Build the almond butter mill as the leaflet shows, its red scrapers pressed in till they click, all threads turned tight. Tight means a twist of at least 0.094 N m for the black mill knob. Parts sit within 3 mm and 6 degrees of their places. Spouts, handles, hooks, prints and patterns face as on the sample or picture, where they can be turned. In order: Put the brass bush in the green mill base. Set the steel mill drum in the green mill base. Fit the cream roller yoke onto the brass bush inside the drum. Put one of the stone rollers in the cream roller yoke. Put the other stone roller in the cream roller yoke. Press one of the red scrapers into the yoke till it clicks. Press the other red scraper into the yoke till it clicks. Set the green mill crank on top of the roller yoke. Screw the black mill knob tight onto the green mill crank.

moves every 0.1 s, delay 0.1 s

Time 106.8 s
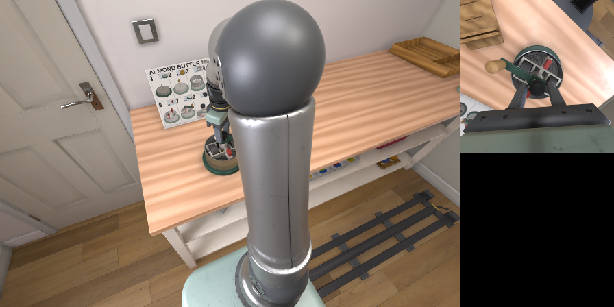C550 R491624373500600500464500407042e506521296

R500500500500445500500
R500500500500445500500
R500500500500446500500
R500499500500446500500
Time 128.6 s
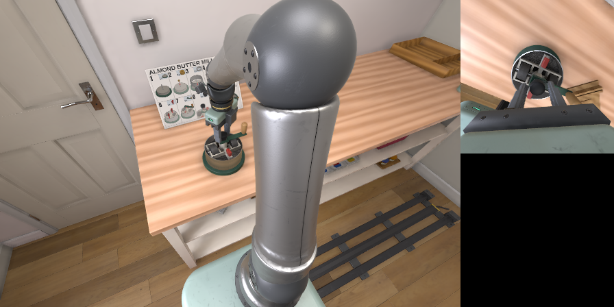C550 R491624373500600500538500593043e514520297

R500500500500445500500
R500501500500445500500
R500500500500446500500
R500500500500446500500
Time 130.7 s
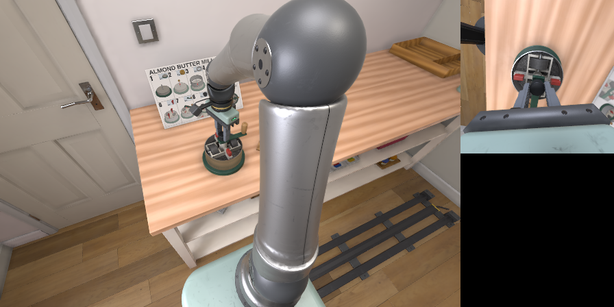C550 R491624373500600500452500588029e515520298

R500500500500554500500
R500500500500554500500
R500500500500555500500
R500500500500555500500
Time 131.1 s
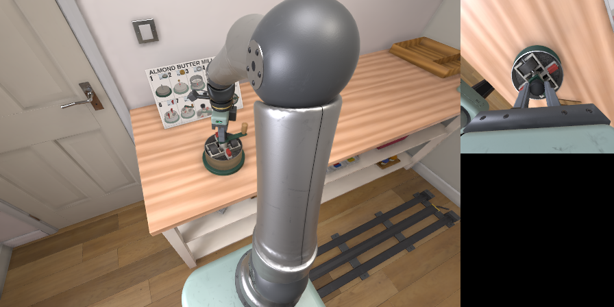C550 R491624373500600500532500595029e513520297

R500500500500555500500
R500500499500554500500
R500500499500554500500
R500500499500555500500
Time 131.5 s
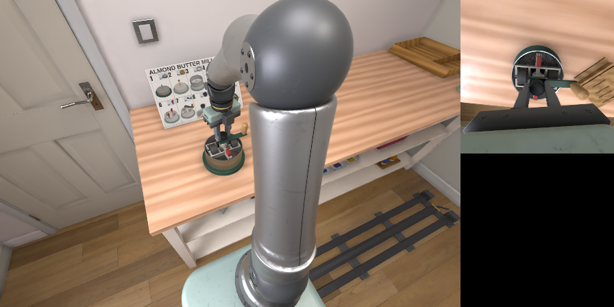C550 R491624373500600500592500540029e512520297

R500500499500555500500
R500500499500552500500
R500500499500542500500
R500500499500530500500
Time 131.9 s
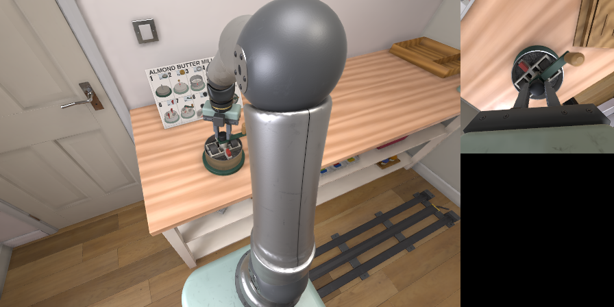C550 R491624373500600500595500469029e511520296

R500500499499516500500
hold
R500500499500501500500
hold
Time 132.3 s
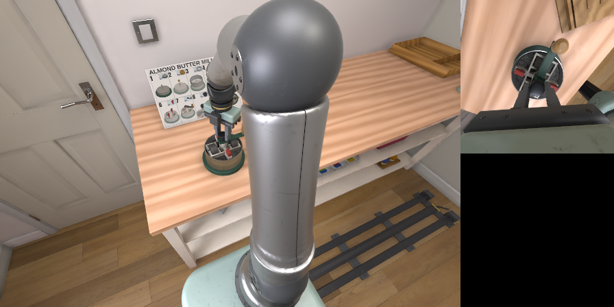C550 R491624373500600500582500443029e510520296

hold
R500500499500513500500
R500500499499524500500
R500500499499518500500
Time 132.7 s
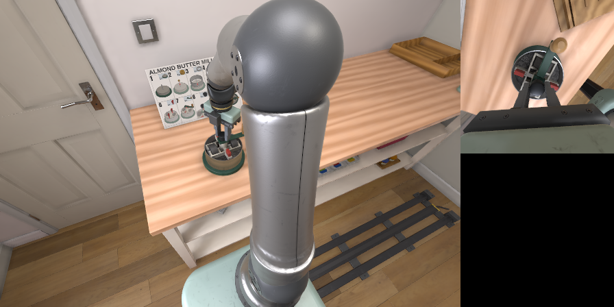C550 R491624373500600500574500432029e510520296

hold
hold
R500500499500513500500
R500500499500524500500
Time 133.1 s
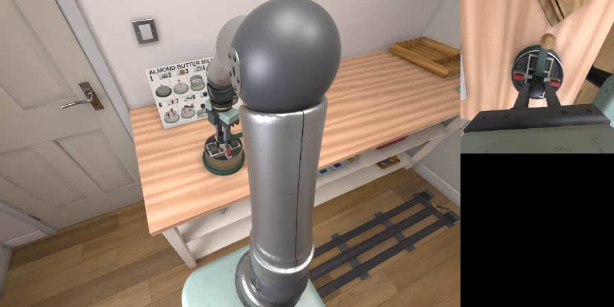C550 R491624373500600500566500425029e510520296

R500500499499518500500
hold
hold
R500500499500514500500
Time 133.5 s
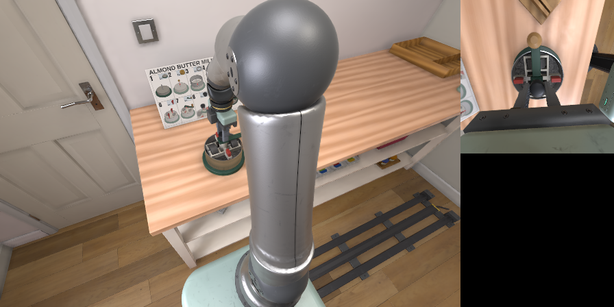C550 R491624373500600500546500411029e509520296

R500500499500525500500
R500500499499518500500
hold
hold
